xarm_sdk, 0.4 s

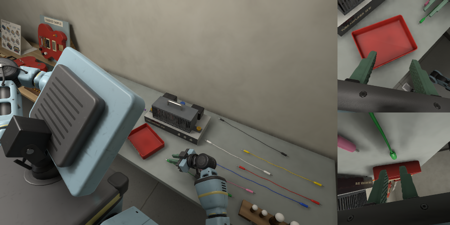R 483 -110 46, 0 82 -57, -100 0 0, 22. L 440 163 203, 33 -48 -81, -82 -57 0, 60. Base. Camera 61 -365 864, 60 39 -70, 54 -84 -1
right.set_servo_cartesian([483.4, -109.9, 45.9, 179.8, 55.5, -90.2])
right.set_gripper_position(167)
left.set_servo_cartesian([440.2, 162.9, 203.0, 180.0, -35.7, -55.1])
left.set_gripper_position(463)
base.move(0.0, 0.0, 0.0)

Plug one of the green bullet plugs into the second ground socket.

right.set_servo_cartesian([480.5, -99.9, 19.3, 179.9, 55.5, -90.2])
right.set_gripper_position(168)
